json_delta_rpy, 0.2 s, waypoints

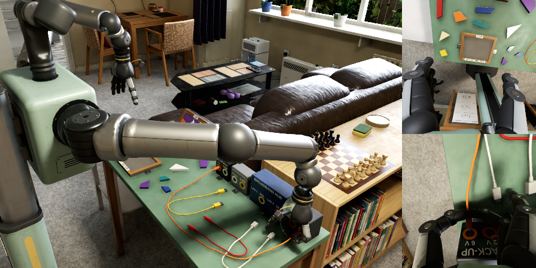R 544 -538 39, -12 0 -99, 6 100 -1, 0, tips 0 -11 129, 23 78 145, 0 7 131, -23 78 145. L 414 254 300, 0 0 -100, 0 -100 0, 126, tips 0 76 145, 23 -74 147, 0 -74 147, -23 -74 147. Base. Camera -177 -974 857, 55 68 -49, 78 -63 0

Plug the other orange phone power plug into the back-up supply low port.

{"right": {"position": {"x": 2.0, "y": -0.7, "z": -0.7}, "rotation": {"roll": 0.3, "pitch": 1.3, "yaw": -0.5}, "thumb": {"thumb_x": 0.0, "thumb_y": 8.8, "thumb_z": -6.0}, "index": {"index_x": 0.0, "index_y": -0.4, "index_z": 0.2}, "middle": {"middle_x": 0.0, "middle_y": -14.9, "middle_z": -10.0}, "ring": {"ring_x": 0.0, "ring_y": -0.4, "ring_z": 0.2}}, "left": {"position": {"x": -0.3, "y": 0.0, "z": 0.1}}, "base": {"forward": -0.1, "left": 0.0, "turn_left": 0.0}}
